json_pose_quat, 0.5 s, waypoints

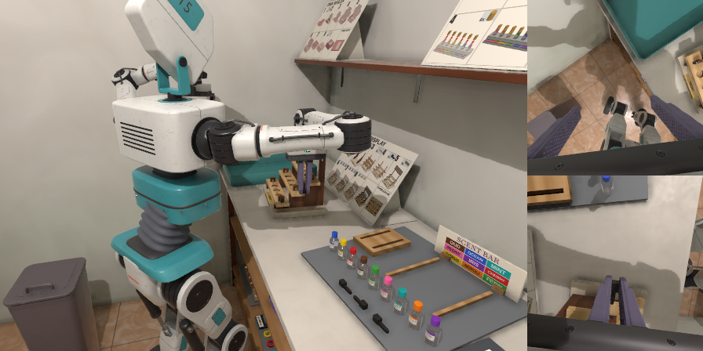R 396 -250 939, -1 -1 -100, -76 65 0, 13. L 351 266 1116, 0 0 -100, 50 -86 0, 128. Base. Camera -506 -838 1407, 71 61 -36, 65 -76 -1
{"right": {"position": [0.396, -0.250, 0.939], "rotation": [0.005, 0.416, -0.909, 0.001], "gripper": 0.013}, "left": {"position": [0.351, 0.266, 1.116], "rotation": [0.001, -0.965, -0.260, -0.001], "gripper": 0.128}, "base": [0.000, 0.000, 0.000]}

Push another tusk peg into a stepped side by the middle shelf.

{"right": {"position": [0.421, -0.216, 0.918], "rotation": [0.002, 0.412, -0.911, -0.002], "gripper": 0.000}, "left": {"rotation": [0.000, -0.965, -0.260, -0.001]}}
